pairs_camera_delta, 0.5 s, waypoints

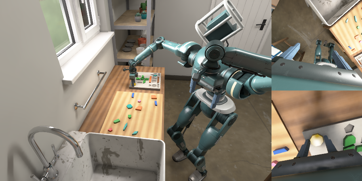R -21 -67 1553, 4 81 59, 16 -58 80, 48. L 283 29 697, 3 81 58, -44 -51 74, 110. Base. Camera 887, -3 -81 -58

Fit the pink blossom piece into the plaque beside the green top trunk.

R: position x=+5 y=-9 z=-43 rotation rx=+0.0 ry=+0.8 rz=+0.7 | L: position x=+0 y=+0 z=+0
